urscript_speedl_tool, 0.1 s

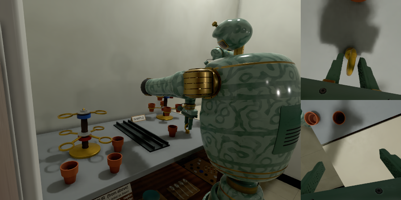R 467 91 1202, 0 100 1, -50 -1 87, 110. L 255 365 1002, 1 100 1, -36 0 93, 30. Base. Camera 408, 1 20 98, 100 -4 0

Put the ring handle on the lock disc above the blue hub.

speedl(in_tool([0.000, 0.000, 0.000, 0.00, 0.00, 0.00]), a=5) # right
rq_move(0) # right
speedl(in_tool([0.000, 0.000, 0.000, 0.00, 0.00, 0.00]), a=5) # left
rq_move(255) # left
set_base([0.000, 0.000, 0.00])
